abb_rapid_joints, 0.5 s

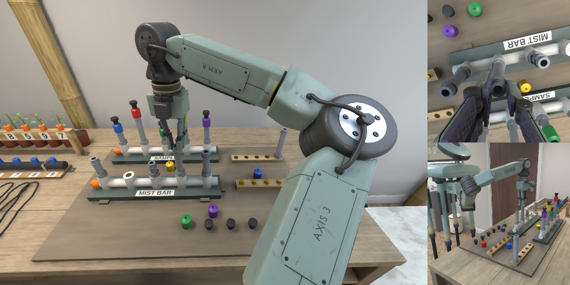R joints 44 118 -68 100 -58 104 77, 643 107 202, 0 0 -100, 20 98 0, 18. Torso joints 603. Base. Head 0 35. Camera 244 0 489, 81 0 -58, 0 -100 0
MoveAbsJ [44.2,117.9,-68.0,100.1,-57.8,104.1,77.0], vmax, fine, tool0;
g_MoveTo 18.4;
Set_torso [603.0];
Set_base [0.0,0.0,0.0];
Set_head [0.1,35.4];

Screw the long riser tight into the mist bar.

MoveAbsJ [43.8,117.2,-67.6,100.0,-58.3,104.8,134.8], vmax, fine, tool0;
g_MoveTo 28.6;
Set_base [-0.1,0.0,0.0];
Set_head [0.3,35.3];
